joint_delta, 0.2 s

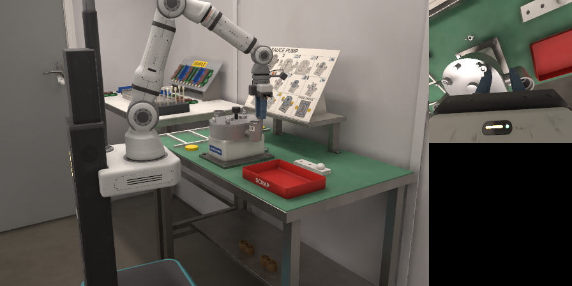R joints 15 12 114 0 55 -7, 488 -113 185, 0 0 -100, -13 -99 0, 37. Torso joints 420. Base. Camera -307 -1525 529, 38 89 -27, 92 -40 -2

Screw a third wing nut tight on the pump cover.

R478487518499495522501 B500500500
